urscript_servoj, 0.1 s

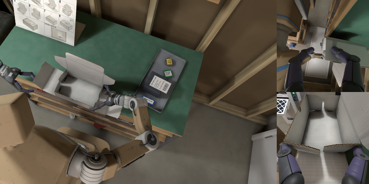R joints 48 41 -58 85 -54 22 122, 398 -100 46, 1 88 -47, 100 -1 -1, 126, tips 0 -87 137, 0 83 139. L joints 74 74 -96 109 -34 40 -35, 316 229 106, -2 -87 -49, 97 9 -21, 48, tips 0 32 145, 0 -33 147. Torso joints 490. Base. Camera 39 -371 1230, 37 3 -93, 32 -94 9
servoj([0.8344, 0.7112, -1.0192, 1.4890, -0.9382, 0.3826, 2.1318]) # right
rq_move(0) # right
set_thumb([0.000, -0.087, 0.137]) # right
set_index([0.000, 0.083, 0.139]) # right
servoj([1.2976, 1.2985, -1.6793, 1.8956, -0.5913, 0.6921, -0.6135]) # left
rq_move(157) # left
set_thumb([0.000, 0.032, 0.145]) # left
set_index([0.000, -0.033, 0.147]) # left
set_torso([0.490])
set_base([0.000, 0.000, 0.0000])

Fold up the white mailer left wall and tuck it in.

servoj([0.8330, 0.7031, -1.0250, 1.4832, -0.9364, 0.3795, 2.1250]) # right
set_thumb([0.000, -0.072, 0.144]) # right
set_index([0.000, 0.060, 0.148]) # right
servoj([1.3355, 1.2541, -1.6877, 1.8854, -0.6118, 0.6690, -0.9695]) # left
set_thumb([0.000, 0.032, 0.146]) # left
set_index([0.000, -0.033, 0.146]) # left
set_base([0.000, 0.000, 0.0001])
